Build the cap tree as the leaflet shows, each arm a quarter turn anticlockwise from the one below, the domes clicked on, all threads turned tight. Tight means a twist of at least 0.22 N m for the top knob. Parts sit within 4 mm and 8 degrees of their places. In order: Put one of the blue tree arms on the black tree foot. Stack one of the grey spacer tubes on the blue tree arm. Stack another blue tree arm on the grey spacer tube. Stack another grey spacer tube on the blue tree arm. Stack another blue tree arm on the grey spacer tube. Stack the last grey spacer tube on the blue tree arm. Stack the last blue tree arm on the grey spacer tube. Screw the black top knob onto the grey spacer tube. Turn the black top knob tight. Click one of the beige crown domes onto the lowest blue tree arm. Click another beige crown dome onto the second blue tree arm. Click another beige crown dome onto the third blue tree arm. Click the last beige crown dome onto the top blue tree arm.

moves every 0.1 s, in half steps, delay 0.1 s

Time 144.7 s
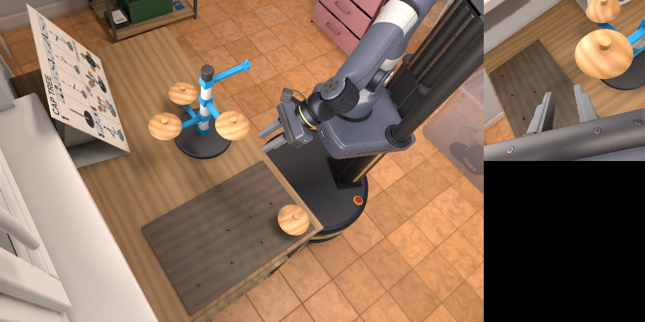C561 R545697364437576486477500597031e619598424

R566546440500498496500
R564546440500498496500
R565546438500498496500
R564544440
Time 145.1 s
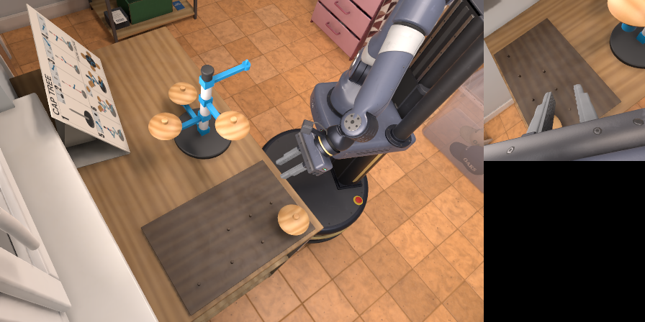C561 R558706352438577485476500597031e618600414

R562544441501498497500
R559542448500496496500
R548532458
R534522469
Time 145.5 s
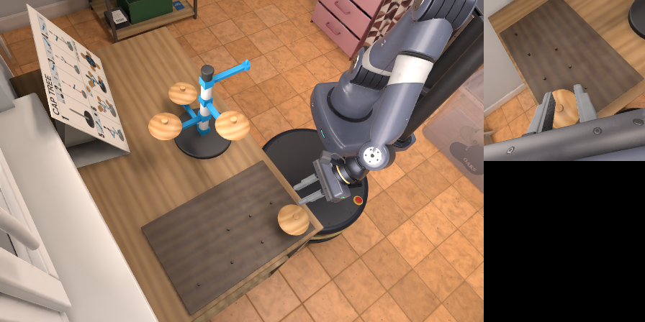C561 R573717338441579485475500597031e620606399

R517512485
hold
hold
hold
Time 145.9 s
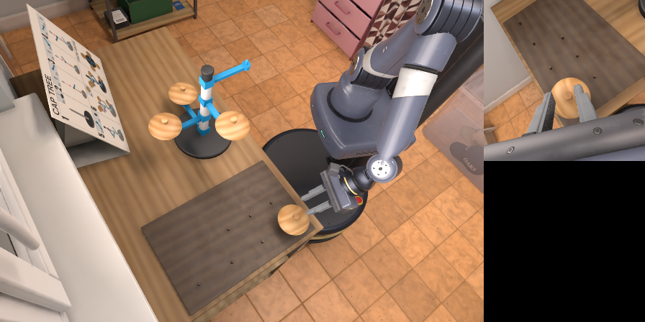C561 R576719335441579485475500597031e621607396

hold
R495524498
R488548495
R486558494
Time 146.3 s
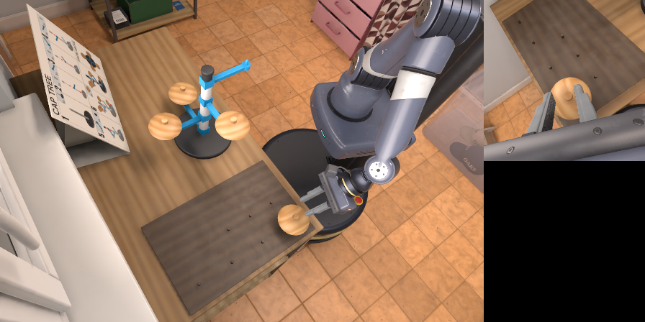C561 R575725334441579485475500597031e620610392

R487554496
R490546498
R494538501
R496522502
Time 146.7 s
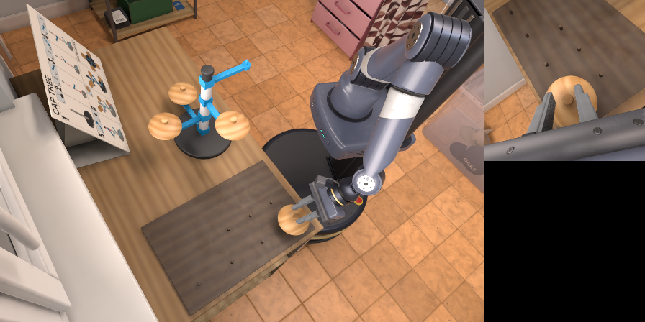C561 R573734333441579485475500597031e617614385

R499508503
R501500502
R501500502
R500500500500500500477
hold
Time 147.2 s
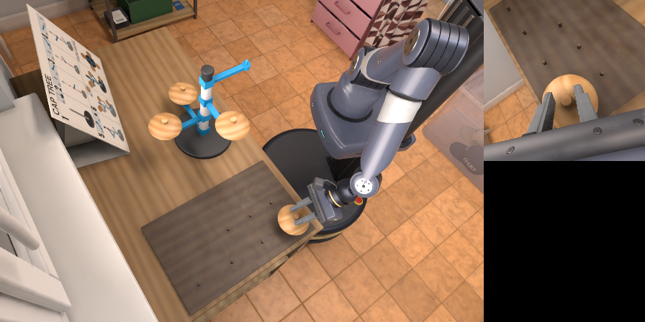C561 R572736333441579484475500597031e617616383

R499498503
hold
hold
hold
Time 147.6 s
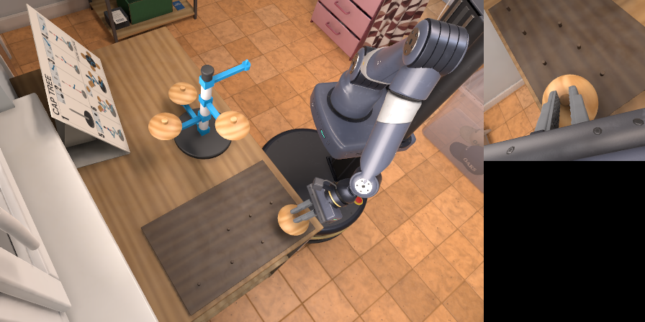C561 R572736333441579485475500597016e617616383

R501494502
R499474503
R497452508500502500500
R487438531500506500500
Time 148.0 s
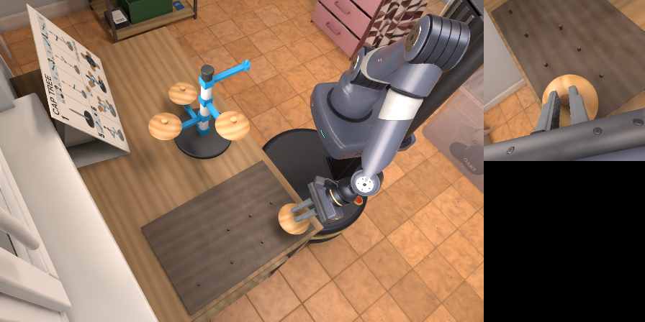C561 R572731334441579485475500597016e617613387

R476434555500512500500
R471432571500516500500
R468436577500518500500
R467438580502518499500
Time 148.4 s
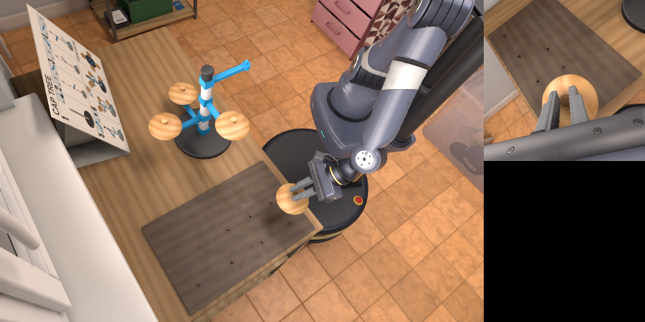C561 R567719346440579490484500599016e617606398

R466436578502518499500
R468436577500518500500
R467436580501518502500
R467436580501518502500
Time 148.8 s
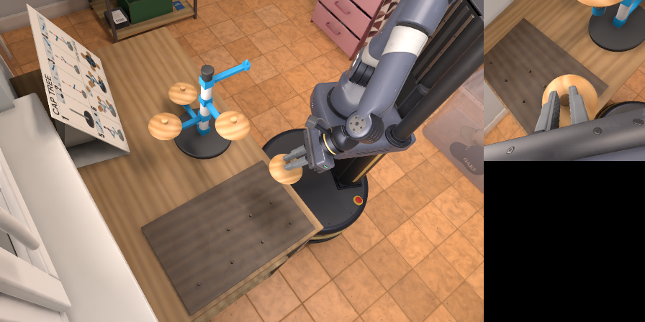C561 R560705363440580498497500600016e619599416

R468436577500518500500
R467436580500520500500
R466436578501518502500
R466436578501518502500
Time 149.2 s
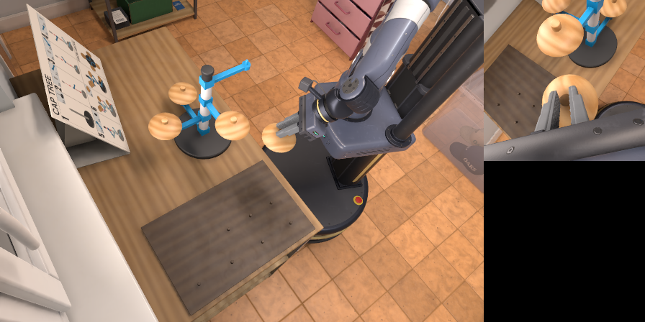C561 R552691380440580506510500599016e625597432

R467434580500518500500
R466436578500518500500
R466436578501518502500
R467438575503518501500
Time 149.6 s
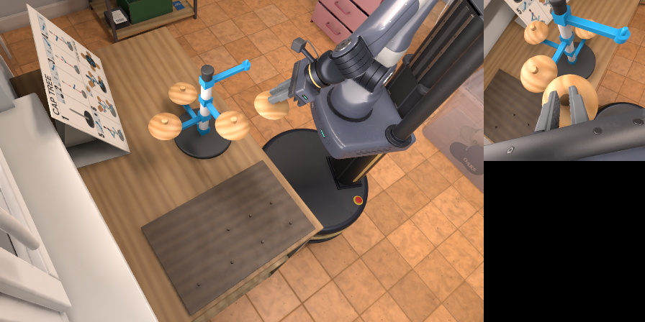C561 R545678397441580514523500597016e633596443

R468442570502518499500
R474452556500514500500
R482466540501510502500
R489480523
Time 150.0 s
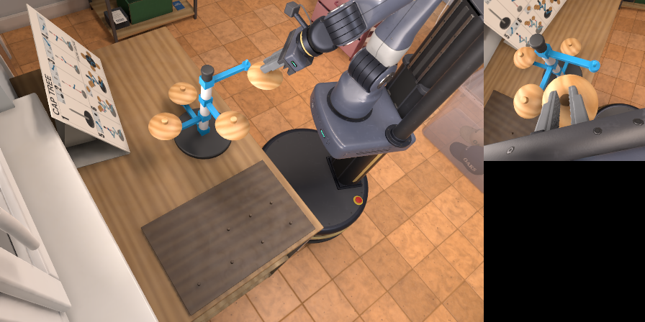C561 R539666410443580521534500594016e638597446

hold
hold
hold
hold
R489502523
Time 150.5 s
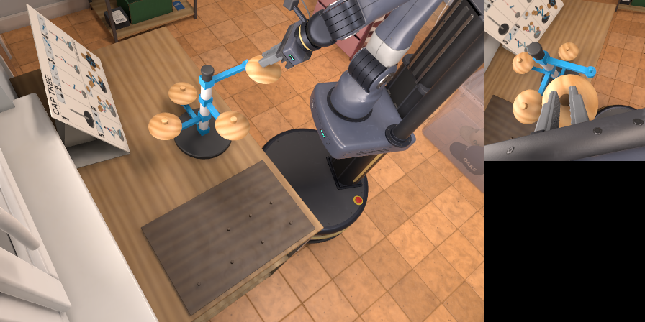C561 R538665412443579522535500593016e639597446

R478504549
R469504567498500501500
R467502573499500503500
R471502566
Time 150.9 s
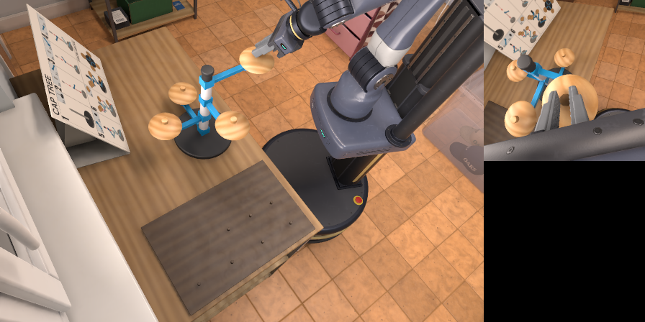C561 R532666425443579521535500594016e641597444

R477502552
R488504529
R496508509
R501510502
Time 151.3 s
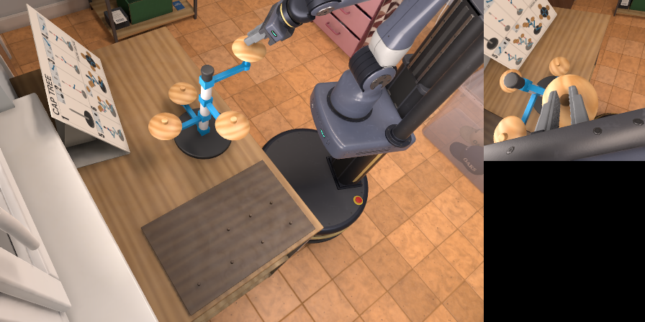C561 R529667432443579522535500594016e641597442

R500512500
R500514500
R500516500
hold
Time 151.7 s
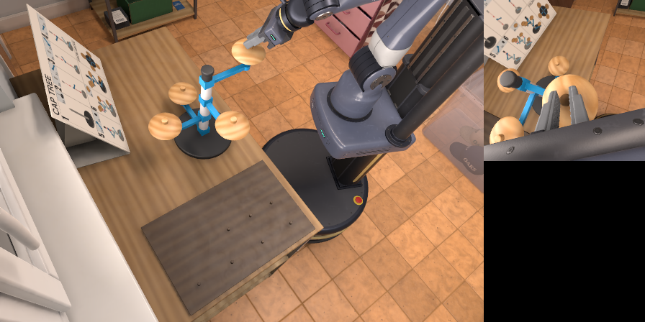C561 R529670432442579522535500594016e640597442

hold
hold
R501510502
R501518502
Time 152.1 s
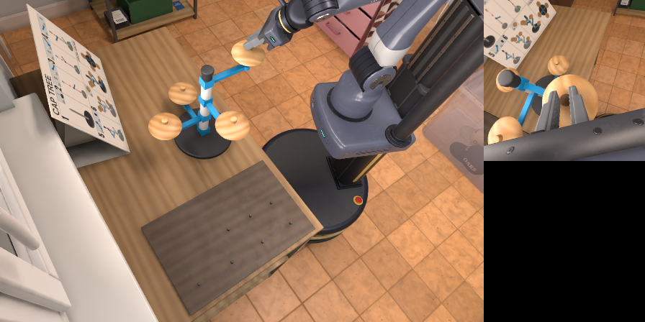C561 R529671432442579522535500594016e640597442

R500520500
R500520500
R500522500499500498500
hold
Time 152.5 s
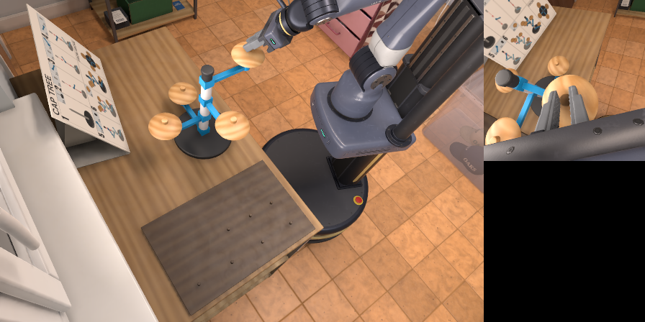C561 R529672432441578522535500594016e639597442

R500516500
R499506498
R499500498
R499494498
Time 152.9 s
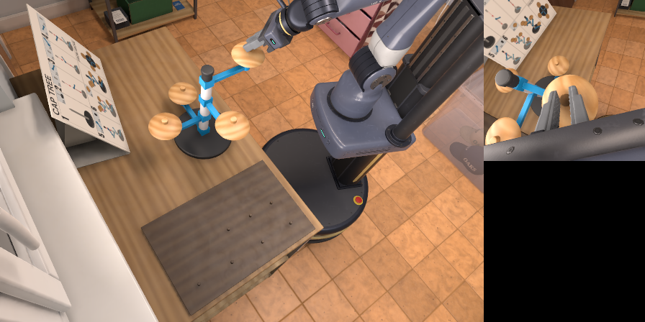C561 R529672432442578522535500593016e639597442

hold
hold
R500496500
R500500500498500501518
hold
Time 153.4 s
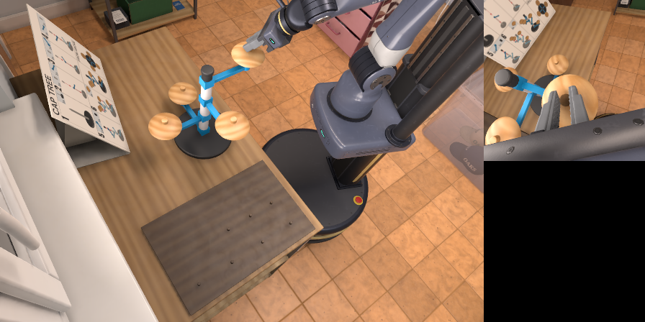C561 R529672432443579522536500593016e639597441

R500502500500500500500
hold
R500496500
R508476498
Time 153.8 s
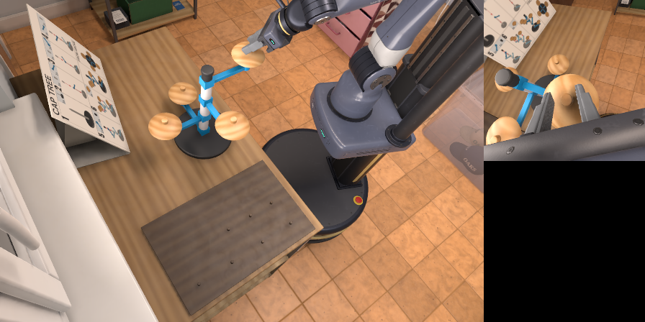C561 R529672432442579522536500593034e639597441

R512454496
R508436498
R498426501500500500526
R493434504
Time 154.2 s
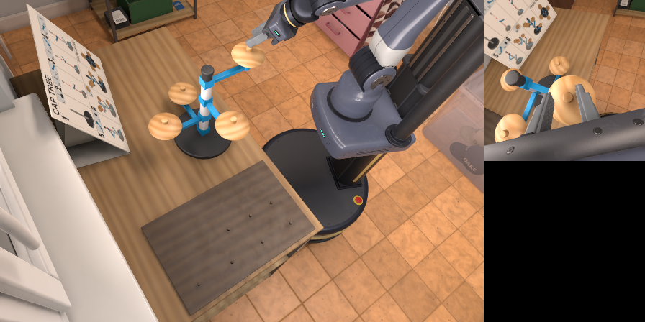C561 R531663431442579522536501593034e643598443

R488450504
R491472505
R496492502
hold
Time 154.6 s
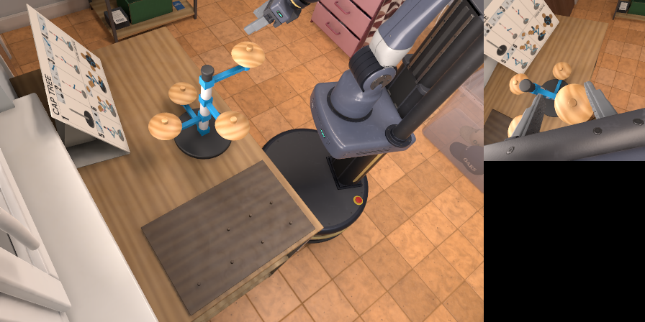C561 R529652432442579522536500593060e644598443

hold
hold
hold
hold
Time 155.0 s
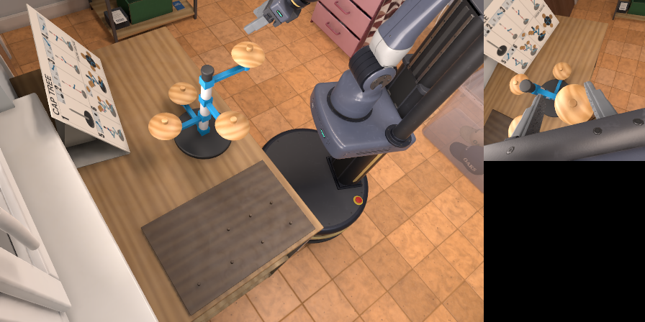C561 R529652432442579522536500593060e644598443

hold
hold
hold
hold
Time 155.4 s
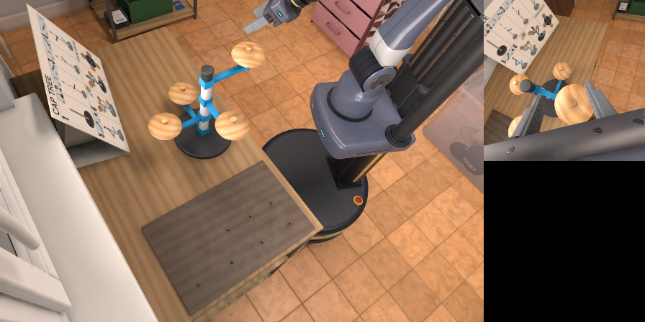C561 R529652432442579522536500593060e644598443

done
